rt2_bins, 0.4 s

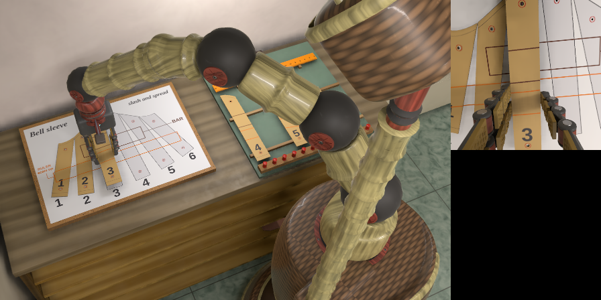R 648 310 63, 0 -1 -100, -34 -94 1, 42. Base. Camera -182 636 1291, 42 -39 -82, -66 -75 3

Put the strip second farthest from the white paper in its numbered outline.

0 128 128 127 128 128 128 176 128 128 128
